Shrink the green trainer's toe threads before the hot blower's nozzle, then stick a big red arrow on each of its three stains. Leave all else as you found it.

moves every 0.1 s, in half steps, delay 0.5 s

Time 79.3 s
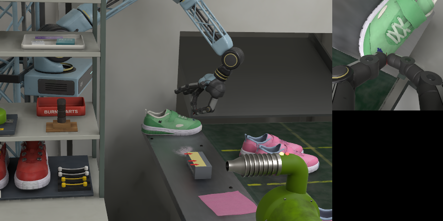C517 R544672818452586517437453562000t500487675i530612667m500508676r470610669e495533827

R502506501512462501500i500507495r500507494e497524538
R502508501512464501500t500499500i500505496m500502500r500506495e497524535
R499510502510472500500r500506495e498522530
R500510500506480499500t500499501i500503497r500506495e497516525
R500504500503490500500e498508513
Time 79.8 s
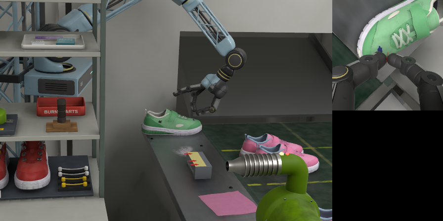C517 R544672819447584510422447533000t500486675i530612667m500509677r470614666e497536829

Rt500501500m500499500
Ri500500501r500501499
Rt500499500i500504497m500501500r500503497
Rt500499500
R500502500t500498500m500503500r500504496
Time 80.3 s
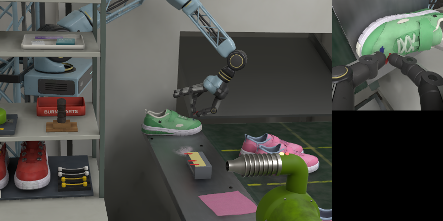C517 R544674819445584503416445505003t500486675i530620661m500511678r470619662e496542837

R499506502t500498500r500505496
R500512503
R500514503
R502514501r500501499
R500512500
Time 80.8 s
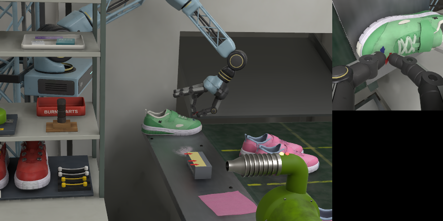C517 R545675819445584503416445503003t500485676i530623658m500512677r470621660e496542837

R501510498m500501500
R502506497
R504504495
R504504495
R504506495
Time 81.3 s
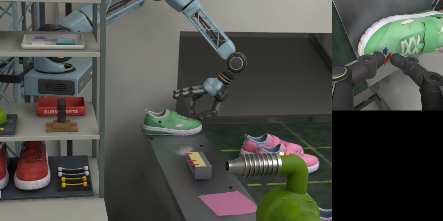C517 R545677819445584503416445503007t500483676i530624657m500514678r470625656e497544838

hold
R501502498
Rt500499501
hold
hold
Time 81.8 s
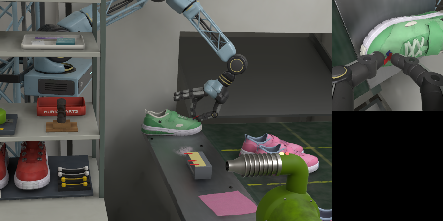C517 R545679818445584503416445503008t500484676i530624657m500515678r470625657e498546837

Rt500498501
hold
hold
hold
hold
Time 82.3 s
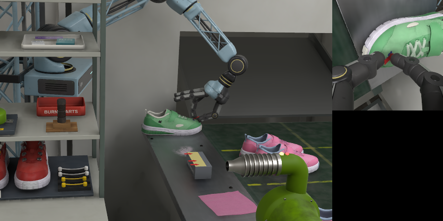C517 R546679818445584503416445503007t500484675i530624657m500515678r470625657e498546837

Rt500497501
hold
Rt500500501m500499501
R500502497500500497500t500502499i500499501m500498499r500499501
Rt500505498i500495504m500493497r500495504
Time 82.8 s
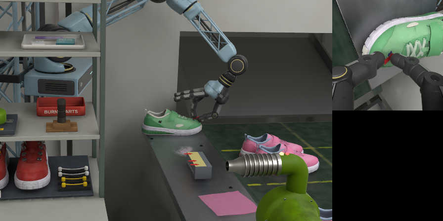C517 R546679818445584503416445503007t500484676i530624657m500515678r470625657e498546837

Rt500499500i500499501m500499500r500498502
Rt500499501i500501499m500502501r500501499
Rt500501500i500502498m500499500r500501499
Rt500505498i500496504m500493497r500497502
Ri500492506m500492497r500493506
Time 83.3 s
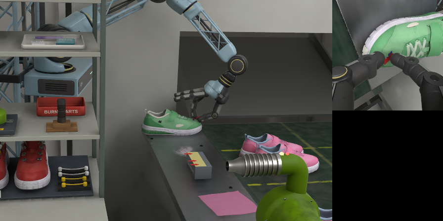C517 R546680818446584503416446503007t500484676i530624657m500514678r470625657e498546837

Rt500504499m500495498r500493505
R500500500500500497500i500492506r500495504
R500500500500500490500i500492505r500496503
R501502498499500484500t500501499i500496503m500497499
R504504498498500482500t500500499i500502499m500499500r500501500
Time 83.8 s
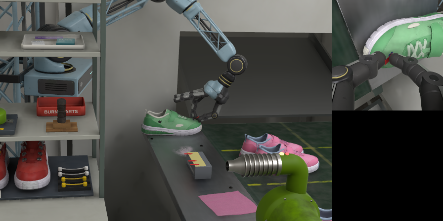C517 R546680818447584503416446504002t500486675i530623658m500512677r470620661e498545837

R506506499499500484500i500505496
R506506499499500484500t500499500i500504497m500500499r500502498
R503506500499500487500m500500499
R502502501500500490500t500499500m500501500
Rt500498500m500502501r500504497
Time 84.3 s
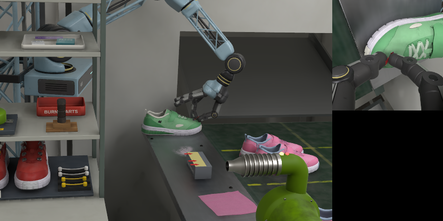C517 R546680818451587502413451504000t500488675i530611667m500511676r470612667e496543838

hold
Rt500497501i500503498m500503501
Rt500497501i500506496m500503501r500505496
Rt500497501i500507495m500504501r500512490
Ri500505496
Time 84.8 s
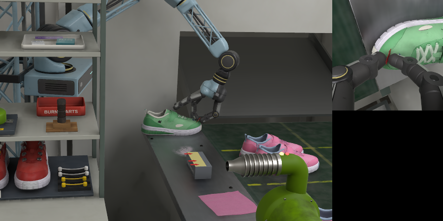C517 R547681818462592502408462504002t500486675i530616664m500511676r470609669e492538840

Rr500510492
Ri500501498r500508493
R498494499t500496500m500503500r500507494
R493484500i500502498r500505496
R485474507i500505496r500505496
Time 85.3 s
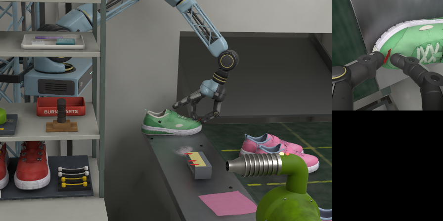C517 R547681818463593502407463504009t500483675i530622660m500515677r470612667e492538840

R482470519500500497500i500505496
R482478529
R484490533501500496500
R486504527500500497500r500502498
R492510514
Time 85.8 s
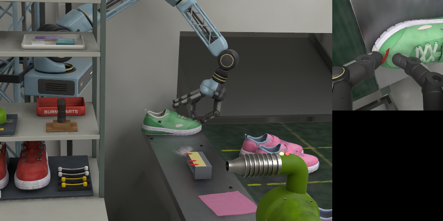C517 R547680818463593502407463504015t500480676i530620661m500518678r470622659e491537840

R498512503
R504512495
R506508492
R504504491
R505502489
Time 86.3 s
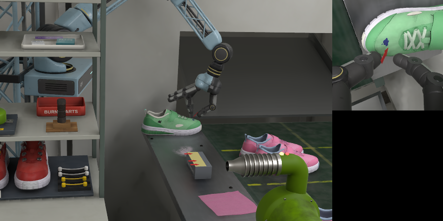C517 R543676824465594502406465504017t500478676i530624658m500519678r470623659e485531843

R506502485
R506504485
R504504488
hold
hold
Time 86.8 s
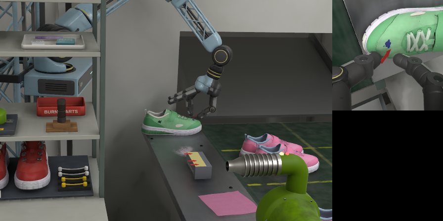C517 R543678823465594502406465504017t500478676i530624658m500519678r470623659e487533843

hold
R500500497
R501502496
R500502493
R502502494500498503500t500501500m500499500r500502498
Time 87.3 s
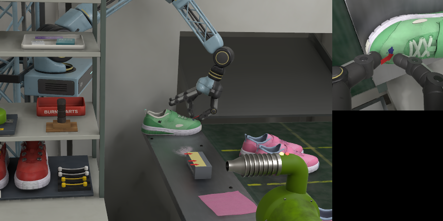C517 R544679820465594502406465504017t500478676i530624658m500519678r470623659e488534842

R504502495501498508500i500501499
R507502497501500513500t500504499i500499501m500495498r500499500
R507502500499500514500t500502500i500501499m500498500r500503498
R507502500501500513500t500499500m500501500
Rt500502500i500501499m500497500r500504497
